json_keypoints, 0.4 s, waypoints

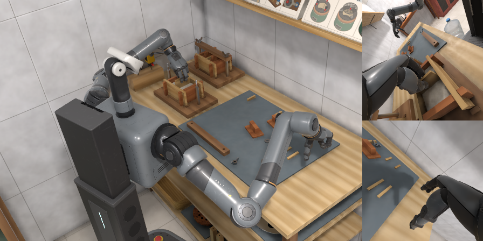R 465 -522 120, 0 0 -100, 98 -20 0, 90, tips 16 -8 123, 28 97 126, 6 101 125, -13 41 67. L 610 243 122, 14 -6 -99, 30 95 -2, 3, tips 17 -37 124, 24 -57 124, 6 -57 124, -14 -43 56. Base. Camera -652 -950 1163, 57 56 -60, 63 -77 -12
{"right": {"points": [465.3, -521.9, 239.7, 411.1, -510.9, 119.8, 519.2, -533.5, 119.7], "thumb": [16.3, -8.1, 123.0], "index": [28.1, 96.6, 126.3], "middle": [5.6, 101.0, 124.7], "ring": [-13.1, 40.5, 66.8]}, "left": {"points": [593.8, 250.5, 240.7, 613.8, 253.9, 121.8, 606.8, 231.7, 122.3], "thumb": [17.0, -37.4, 123.6], "index": [24.4, -57.4, 124.0], "middle": [5.6, -56.8, 124.4], "ring": [-13.6, -42.9, 56.4]}, "base": [0.0, 0.0, 0.000]}

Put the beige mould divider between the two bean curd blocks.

{"right": {"points": [465.4, -521.9, 239.7, 411.0, -510.9, 119.8, 519.3, -533.5, 119.6], "thumb": [16.3, -8.0, 123.0], "index": [28.5, 101.4, 124.9], "middle": [5.6, 101.0, 124.6], "ring": [-13.2, 40.3, 66.4]}, "left": {"points": [592.8, 250.8, 237.9, 612.4, 252.7, 119.1, 606.4, 233.6, 119.5], "thumb": [19.3, -49.3, 119.5], "index": [23.5, -51.1, 121.7], "middle": [5.6, -51.6, 122.2], "ring": [-13.5, -43.0, 56.5]}}
